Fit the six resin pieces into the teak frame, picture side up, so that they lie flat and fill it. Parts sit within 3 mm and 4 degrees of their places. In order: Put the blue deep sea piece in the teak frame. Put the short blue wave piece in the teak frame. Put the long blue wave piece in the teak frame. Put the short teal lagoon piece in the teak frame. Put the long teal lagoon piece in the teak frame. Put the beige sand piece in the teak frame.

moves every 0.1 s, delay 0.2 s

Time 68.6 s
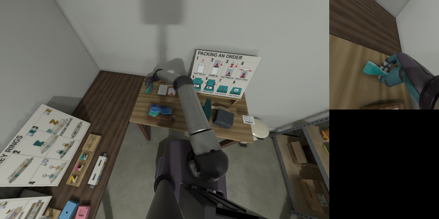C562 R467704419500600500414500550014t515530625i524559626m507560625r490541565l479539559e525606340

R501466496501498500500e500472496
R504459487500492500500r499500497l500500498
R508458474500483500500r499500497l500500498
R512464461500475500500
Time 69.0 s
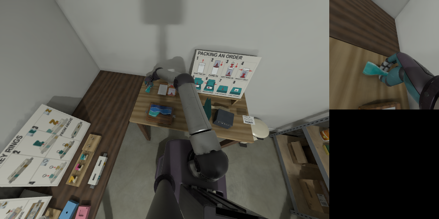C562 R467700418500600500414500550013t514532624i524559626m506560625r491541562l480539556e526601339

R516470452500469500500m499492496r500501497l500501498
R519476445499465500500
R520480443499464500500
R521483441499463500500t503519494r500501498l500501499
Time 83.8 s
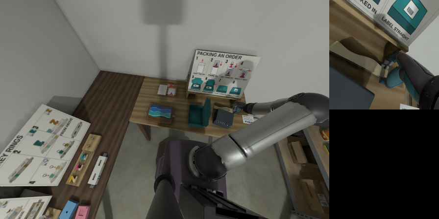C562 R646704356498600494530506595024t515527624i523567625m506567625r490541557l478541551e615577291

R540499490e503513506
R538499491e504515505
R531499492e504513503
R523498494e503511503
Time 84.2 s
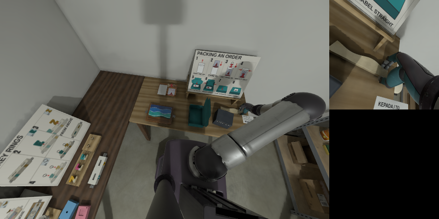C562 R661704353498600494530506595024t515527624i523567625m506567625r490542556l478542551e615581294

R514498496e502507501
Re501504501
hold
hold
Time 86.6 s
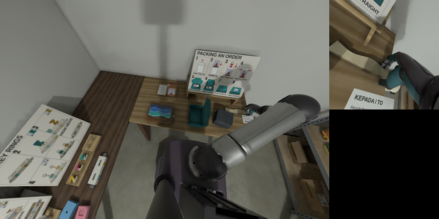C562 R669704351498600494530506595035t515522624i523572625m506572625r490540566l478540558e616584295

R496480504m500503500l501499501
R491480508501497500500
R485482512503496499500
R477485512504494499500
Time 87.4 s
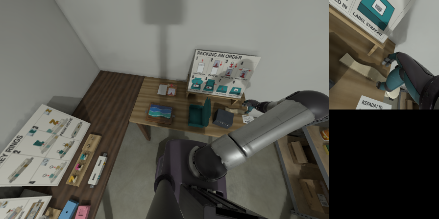C562 R663695355500600498523503597058t514510624i524583625m506584625r490540566l479539560e613577293

R493506499500498500500
R497502499500499500500
hold
hold
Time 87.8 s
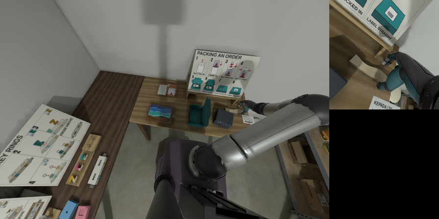C562 R656697355500600500518500598058t515510624i524583625m506583625r490540566l479539560e615576289

hold
R500504500t500507500i500495500m500495500
R500510499
R500515499i500495500m500495500
R499516499t500504500i500495500m500495500
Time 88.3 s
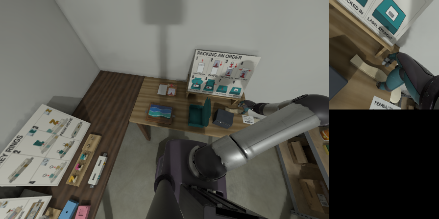C562 R656697355500600500518500598056t515511624i523582625m506583625r490540566l479539560e615576289

R499514499t500503500i500495500m500495500
R499510499t500503500i500495500m500496500
Rt500503500i500495500m500496500
Rt500503500i500495500m500496500
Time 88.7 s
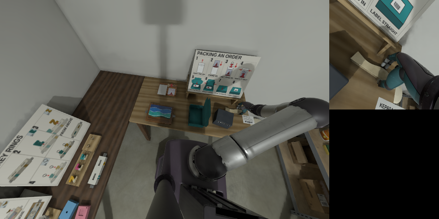C562 R656703355500600500518500598041t515518624i523574625m506575625r490540566l479539560e617580289

Rt500503500i500495500m500496500
Rt500500501i501500500m500496500
Rt500499500i500501500m500498500
Rt501506499i500497499l500500499
R499496499t501514497i499493498m500496498r500500497l500500497
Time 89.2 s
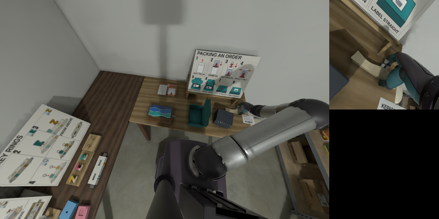C562 R656704355500600500518500598036t515519625i524570626m506570625r490540566l479539560e618582288

R499490499t502519496i499490498m500493497
R498477499t501517496i499492498r500500497l501500497
R497461499i499491499m499492498r500500497l501501497
R490446498i499491498
R482435497500501500500r500500497l500500498
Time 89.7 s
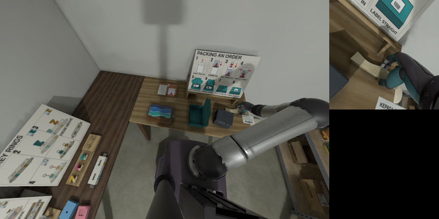C562 R656701355500600500518500598033t515522624i524569625m507570625r490540563l479539557e617580288

R470431495500502501500r500500497l500500498e459440495
R461431494500503501500e452439494
R451436493500504501500
R444442492499504500500r499501498l500501498
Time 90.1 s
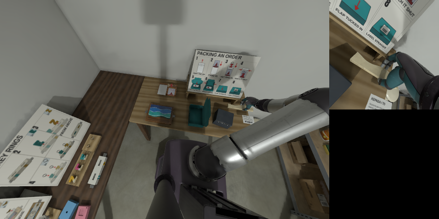C562 R652682354501600500519500598032t515522624i524569625m506570625r491540560l479540554e608563287

R438449492499504500500
R433455492499504500500
R430462493499504501500
R426468493499504501500m500493498r500502499l500501499
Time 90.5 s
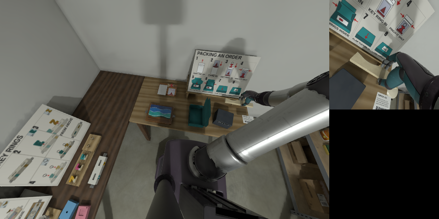C562 R638664353500600500523500597032t515522624i524569625m506570625r490541558l479540552e590545283

R424474494
R422480494499502500500
R421486495500501500500
R420492496501501500500
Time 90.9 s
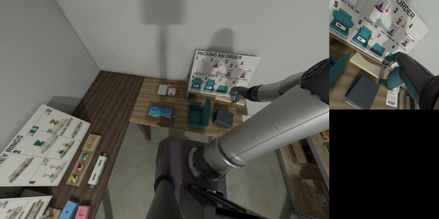C562 R611651351500600499527501596032t515522624i524569625m506570625r490542556l478542551e571533277

R421498496
R421503496502500499500
R421507496503500499500
R421511495504499499500
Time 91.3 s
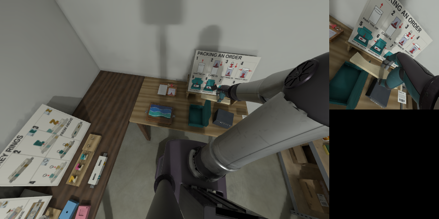C562 R588647350501600499529500596032t515522624i524569625m506570625r490543556l478542550e556528271

R422514494504499499500
R423518493504498499500
R423521492505498499500
R424525490505497499500
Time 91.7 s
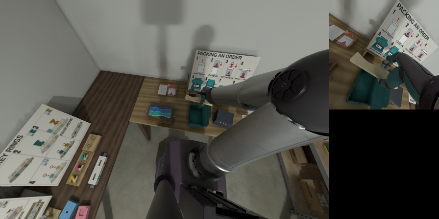C562 R559650349502600503528496596032t515522624i524569625m506570625r490543556l478542550e550527270

R426528489506496499500e494518558
R428532487506495499500e487526569
R431535486506494499500e478535575
R433539485506494499500e465544576
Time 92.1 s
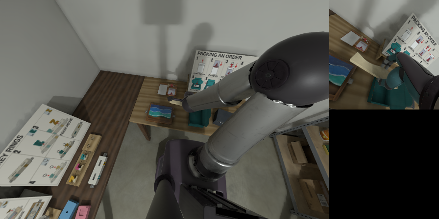C562 R534658347504600509526490596032t514522624i524569625m506570625r490543556l478542550e549530283

R436544485505493499500
R439549484504492499500
R448551485503493500500
R460552487503494500500
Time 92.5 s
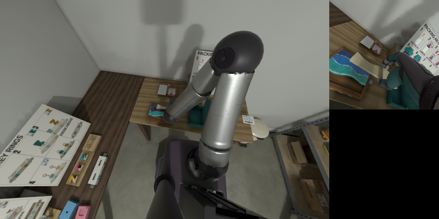C562 R514669343505599515520484597032t514522624i524569625m506570625r490543556l478542550e539543308

R474546491502496500500
R486536495
R495523497
hold
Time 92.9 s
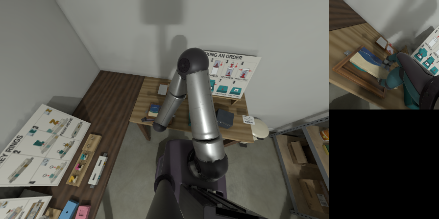C562 R496688338504598519512481597032t514522624i524569625m506570625r490543556l478542550e523563324

R501504499
hold
hold
hold
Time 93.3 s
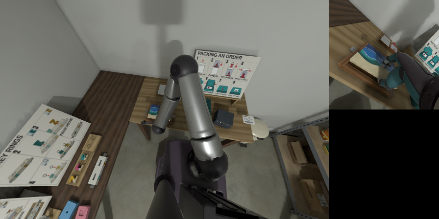C562 R494694338504598520511480597032t514522624i524569625m506570625r490543556l478542550e519570327

hold
hold
hold
hold
R502499498
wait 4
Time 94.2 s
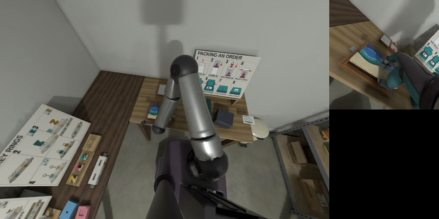C562 R495694338504598519511480597032t514522624i524569625m506570625r490543556l478542550e519570327

R502503499496501504500
R502508499492502507500
R502510500491502507500
R502510501492501505500
R501506502
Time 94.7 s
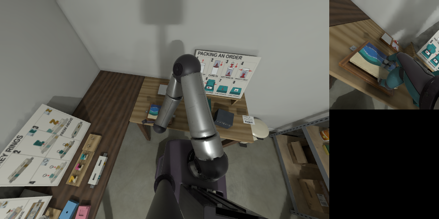C562 R495696338501599516512484598032t514522624i524569625m506570625r490543556l478542550e522570328

R501503502
R501501501503500500500
R501501499506500499500
R500502497508500499500
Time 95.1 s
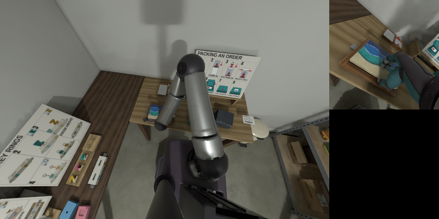C562 R495698338497600509514492599032t514522624i524569625m506570625r490543556l478542550e525570329

R500503497508500499500
R501502497506500499500
hold
hold
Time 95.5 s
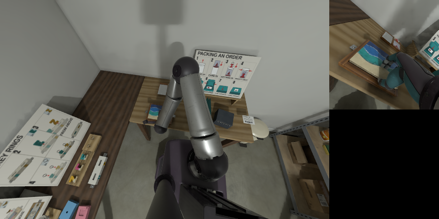C562 R495699338498599516513484598032t514522624i524569625m506570625r490543556l478542550e522574330

R501501499
hold
hold
R500500499
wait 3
R500501499
hold
hold
R500500499500499500500t503517497i498491498
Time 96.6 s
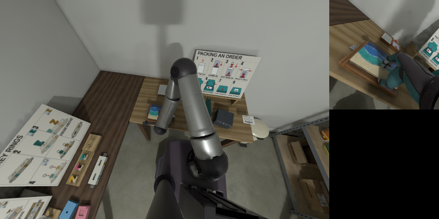C562 R495699338499598519513481597032t514522624i524569625m506570625r490543556l478542550e520575330

R499499500
R499500500
R500501500
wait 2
R501499499
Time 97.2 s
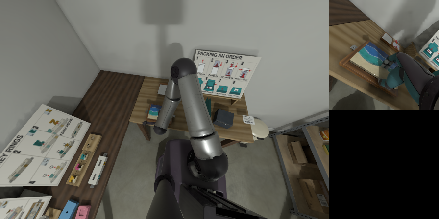C562 R494699339499598519512481597032t514522624i523569625m506570625r490543556l478542550e520575330

R501497499
hold
R501498499
R501501499
R501502499
hold
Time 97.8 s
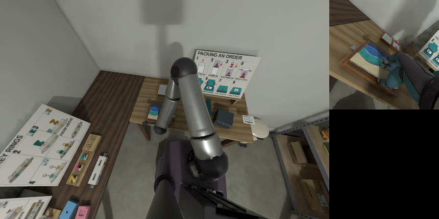C562 R495699338499598519512481597032t514522624i523569625m506570625r490543556l478542550e520574330

hold
R500501499t502513497i499493498m500495498
Rt501504499i500498499m500498499
Rt500499500i500501500m500501500
Rt500497500i500503500m500503500
R501501499t500495500i500504500m500504500
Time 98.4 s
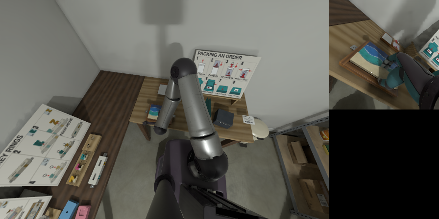C562 R494699338499598519512481597033t514522624i523569625m506570625r490543556l478542550e520575330

hold
R501501499
Rt500495501
Rt500494501
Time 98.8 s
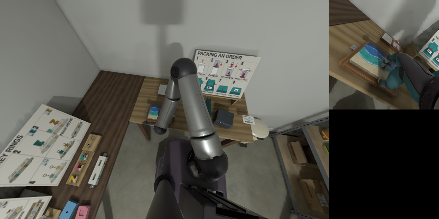C562 R494699339499598519513481597038t514520624i523573625m506574625r490543556l478542550e520575330

hold
Rt500493501
hold
Rt501492501
hold
Rt501492500
Rt500491500
hold
R500499498t501482500i500510500m500509500r500500503l500499503
R500494498t501481500m500510500r500499504
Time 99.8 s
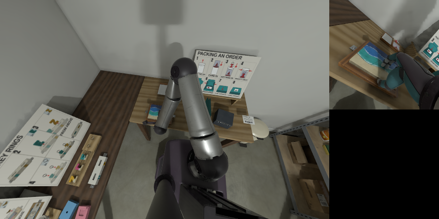C562 R494699339499598519513481597042t515518624i523574625m506575625r490543556l478542550e520575330

R501486498t501482500r500498507l501498506e507488496
R501478499499500500500t500497500i500503500r500499504l500499503
R501468500496500500500t500507500r500501503
R501459500492500499500t499510500r500500502l500500502
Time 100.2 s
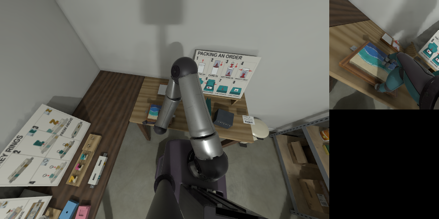C562 R494698338499598519513482597065t515502624i523582625m506583625r490542559l478541553e521573329

R500452501489500499500
R500449501488500499500
R500454500489500499500r500500502l500500502
R500465500491500500500r500500502
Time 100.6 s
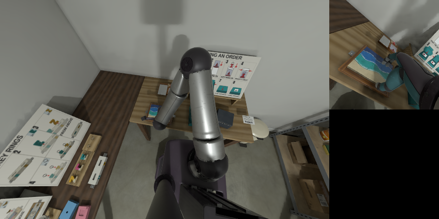C562 R495688339500599514513487598062t515507624i523584625m506584625r490541564l478540557e528559321

R500478500494500500500l501500501
R500489500r500499501l501500501
hold
hold
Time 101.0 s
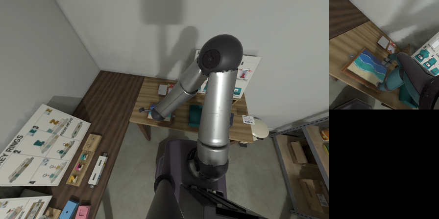C562 R494673339500600501513499599060t515509624i523584625m506584625r490541566l478540559e536545309

hold
hold
hold
hold
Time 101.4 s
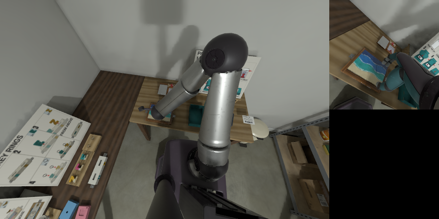C562 R494672339500600500513500599060t515509624i523584625m506584625r490540566l479540560e537544308

hold
hold
hold
hold
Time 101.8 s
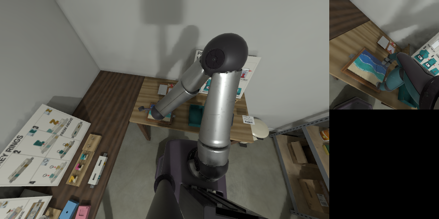C562 R494672339500600500513500599060t515509624i523584625m506584625r490540566l479540560e537544308

hold
